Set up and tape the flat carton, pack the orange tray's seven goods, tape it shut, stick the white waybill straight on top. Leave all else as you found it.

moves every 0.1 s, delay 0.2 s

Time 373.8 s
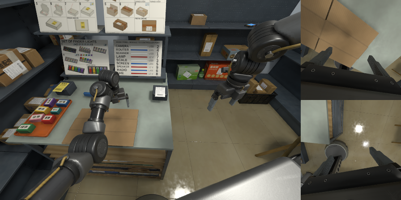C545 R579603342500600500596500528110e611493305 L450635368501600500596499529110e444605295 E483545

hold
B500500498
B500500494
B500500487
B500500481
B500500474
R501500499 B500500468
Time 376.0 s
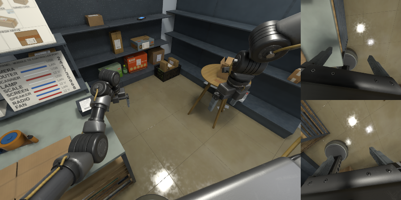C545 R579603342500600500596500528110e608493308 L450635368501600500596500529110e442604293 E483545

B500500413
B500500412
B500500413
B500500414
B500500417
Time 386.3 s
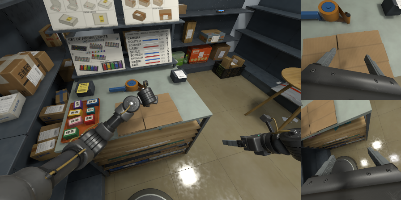C547 R588635312470583547594517531100e657567242 L496644384505572569599507486088e428618303 E500547

R442523524512477493497 L509521508511530497494e467488504
R441519525513476491500 L509522507503531498500e479489505
R442516525513474489500 L510521505497530499494e491486510
R445514525515472487500 L510521502490528500500
R446512527517471484496 L508520500485524501500
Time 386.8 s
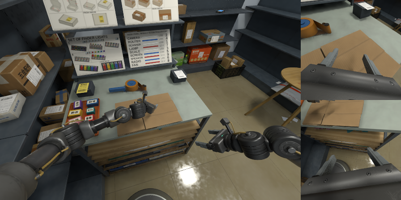C547 R560647323459576550575497566097e638606256 L502654387542557571582509444070e414612306 E500547

R447511530519469480500 L504511500488515501500
R448509533521468476500
R453507535523467473500
R458505537526468471497
R466503541526470470500
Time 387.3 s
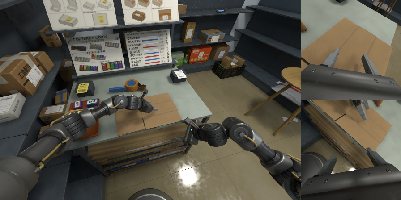C547 R533653338457575551524455586093e613622276 L504660387558567547564500423070e417606312 E500547

R473502542525473471500
R485500529517483481500
R496500511508494492500
hold
hold
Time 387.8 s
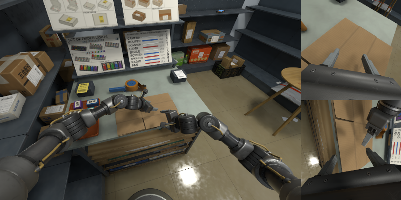C547 R519654355465571561465430562090e601624284 L504660387558567547564500423070e418606312 E500547

hold
hold
hold
L499500500
hold
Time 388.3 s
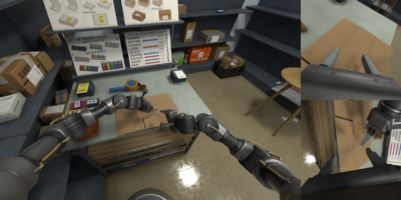C547 R519654355465571562465429561090e601624284 L504660387558567547564500423070e418606312 E500547

hold
hold
R499509503 L500509500
R499518505 L500518500
R499521506 L501522499
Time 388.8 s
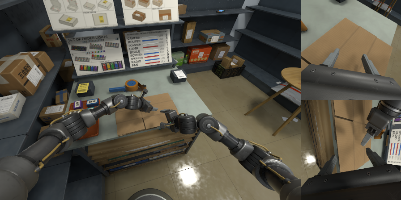C547 R519654356465570562465429561090e601624284 L504660387558567547564500423070e418606312 E500547

R499517505 L501518500
R498513504 L500516499
R499509503 L499513499
R499505502 L499513498
hold
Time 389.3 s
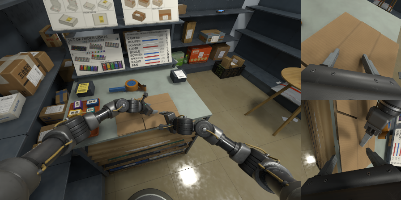C547 R519663358465571562465429561090e600626282 L504668388558566548564500423070e421609310 E500547

hold
hold
hold
hold
hold
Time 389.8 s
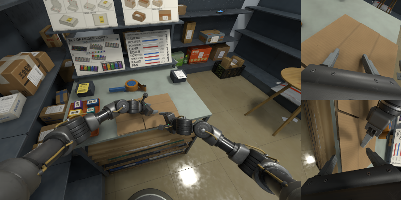C547 R518663359465570562465429561090e600626282 L504668388559565549564501423070e421610311 E500547

R500501503
hold
R499501503
hold
hold
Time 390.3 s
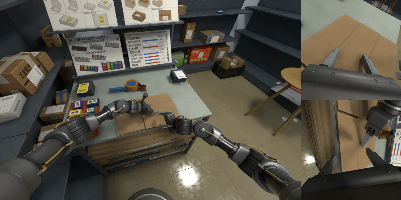C547 R518663359465570562465429561090e600626283 L504668388559565549564501423070e421610311 E500547

hold
R500501504
R499502506
R498502508
R498502508
R498501509
R499500508
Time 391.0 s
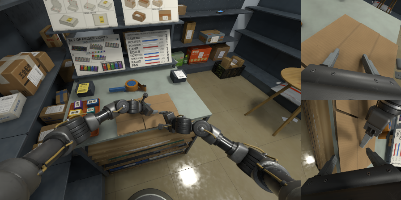C547 R518664361465570562465429561090e599626284 L504668388559565549564501423070e421610311 E500547

R499497507501500501500
R499494506503501502500
R500492504510505505500e505510480
R502491502517508509500e502521462
R503492499522511511500e492530450 L496513499
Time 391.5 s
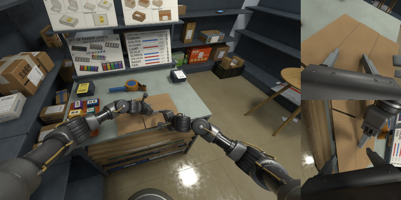C547 R517662363465569564467427560091e599627283 L504668388559565549564500423070e421610311 E500547

R505492499524512510500e482528453
R504494502523512508500
R504496506520511506500 L498513499
R501498511514508505500
R499499515509505503500
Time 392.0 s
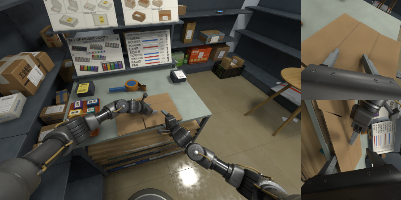C547 R519659363470536588488407534091e592638264 L504668389559565549564500423070e421610311 E500547

R497499518506503502500
R495499520505502501500
R496500516
hold
hold
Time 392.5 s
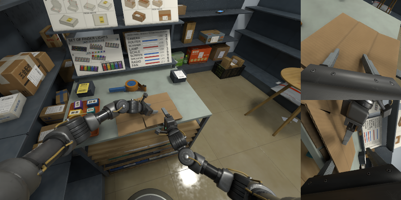C547 R518658369475523594494403523091e585640265 L504668388559565549564500423070e421610311 E500547

hold
L489493497496500506500
R500500502500500500477 L479475496493501509500
R500500501 L467460494491505512500
R501500497500499500460 L458461486489510515496e478455523
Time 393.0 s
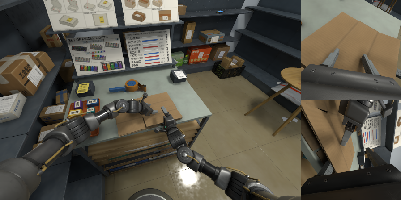C547 R518658370475523594494403522090e585640265 L501666387556569547564500423070e417607312 E500547

R502500495500499500473 L450470481489511516500
R502500496500499500465 L446482479490511514490
R502500497500498500500 L442495478492510512500
R501500498500498500468 L440503478494509510494
R502500497 L438508477495509509500
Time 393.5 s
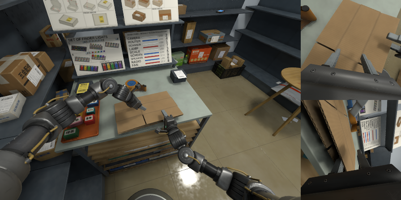C547 R518658368474523594494403522025e587639264 L480652379544586527551501414060e404590318 E500547

R502500497500499500500 L439508477496508508493
L439508477496508508500
R500500499 L440508477496508509494e467486488
R499500499 L444509479495508509500e473483491
L450511482495507510500e480481495
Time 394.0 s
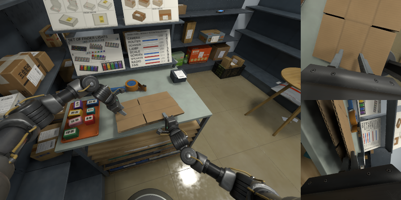C547 R519658367472523593493403522003e589639264 L450656368534593515538501407041e386586311 E500547

R499501499 L467518488495505512500e498488503
R499501499 L485524494495503514500e517493514
L499529499494501516500e534497521
L504529502495500516500e542499524
L504519502497500511500e531499516
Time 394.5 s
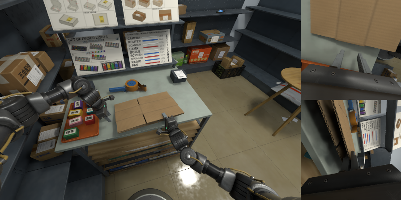C547 R519658367472522593493403521003e589639263 L433664362516599505529500404040e388580314 E500547

L502508501
hold
hold
hold
hold
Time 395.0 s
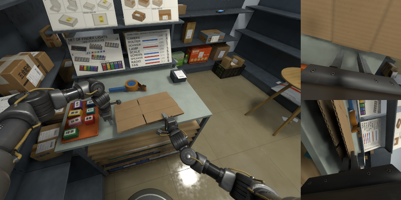C547 R519658367472523593493403521003e589639263 L434671362504600501529500404040e396581318 E500547

R501500499
R501500498 L502500499
hold
hold
hold
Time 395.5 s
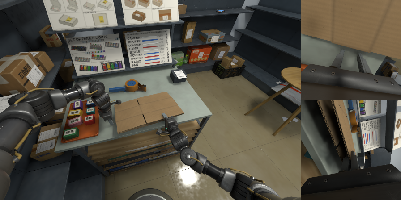C547 R519658366472522593493403521003e589639263 L434671362504600501529500404040e396581318 E500547

R500490500501500501500 L506500502
R499479499503500501500 L512500503
R498469499505500502500 L515500504
R497465499506500502500 L515499504
R496463499507500503500 L517499505501500499500
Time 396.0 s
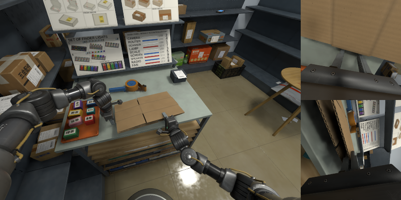C547 R519655366472521594493402520003e589639263 L436671363504600501529500404040e398581319 E500547

R493463498507499503500 L521499506502500496500
R489466496507498503500 L526499508503500491500
R487470496506498502500 L531498509504500487500
R486477495505498501500e495500506 L534497510505500483500
R486483496504498500500e496500506 L535496510505500482500
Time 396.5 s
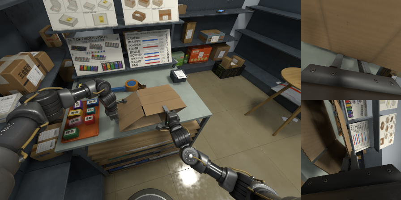C547 R517635366473509596498400509003e587639264 L446672366510599504530500404040e401583319 E500547

R486490496503498499500e494501503 L535496510505500481500
R486494496502498499500 L537495511506501481500
R487497496 L537495510506501480500
R487500497 L537494510507501480500
R486503497498500497500 L535495510507500481500
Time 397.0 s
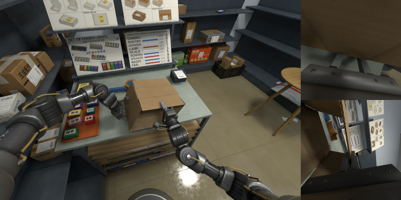C547 R512626364471499596502400500005e584640265 L461671371539591512530500405041e399589316 E500547

R485506496 L529494509506500483500
R483507494 L507487502504500489500
R480508493 L485476497
R481507494 L470462497500500502500e469475497
R485506495 L465454502498500506500
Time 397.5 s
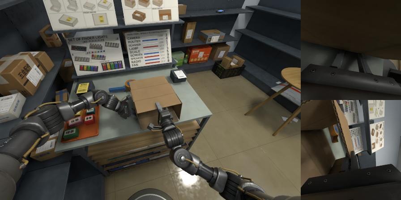C547 R505628362471501596500400501003e576641264 L472667374560577519529500404040e394594311 E500547

R490506496 L465449506496500509500
R492506497 L466448508496500511500
R490508497 L467447511496500513500
R488509496 L468449515495500514500
R485512495 L471449519494500516500e523438525
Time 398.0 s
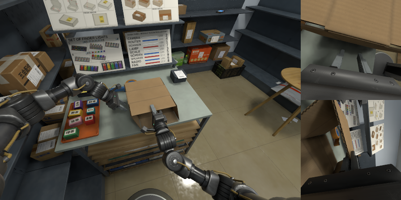C547 R499629360471500596500400500003e571643263 L455643376550585516530501404040e386575315 E500547

R484514495 L475453520494500516500e530433523
R480520494496499499500e483503496 L484467515496500512500e525448515
R476527492494500498500e478505495 L493484507e514473507
R473532491492500498500
R475528494492501497500
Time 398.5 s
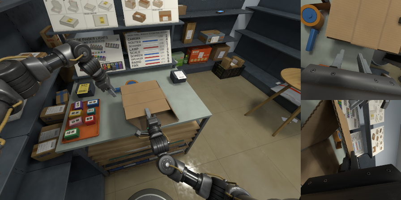C547 R491635358471499596500400500003e565643261 L444624383532594510529500404040e395553323 E500547

R494508499496500499500
R514492503498499500500 L500501501500500501500
R528480509499499501500
R532473511502500501500 L502500501
R532473510503500501500
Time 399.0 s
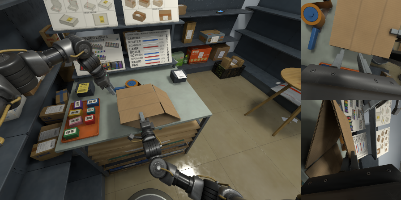C547 R487638356470505595498400505003e562644261 L444622383530595509529500404040e396550323 E500547

R531474509
R532477510
R534480511501500500500
R536482511
R535482510
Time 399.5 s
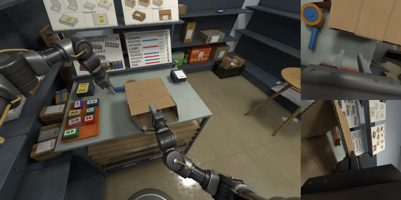C547 R503626361470503595499400503003e577641265 L444622383529595509529500404040e396550323 E500547

R522488506
R509495503502501501500
hold
R499499500501500500500
hold
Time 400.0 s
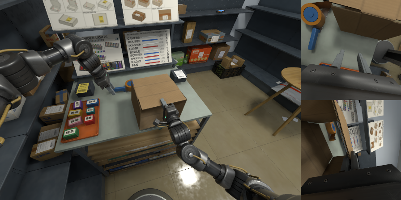C547 R513621365471501596500400501003e585639266 L444622383529595509529500404040e396550323 E500547

hold
hold
hold
R499499499 L498499499
hold
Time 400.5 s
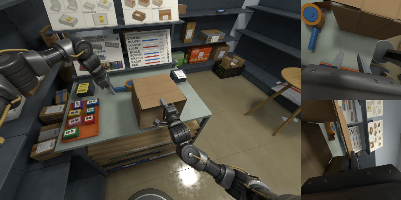C547 R513621365471502596499400502003e585639267 L444622383529595509529500404040e396550323 E500547

hold
hold
R500488507496493499500 L509497491501502498493e492497496
R501476514492486497500 L517495482501504495486e484496493
R504466518490483495500 L522494476501505494500
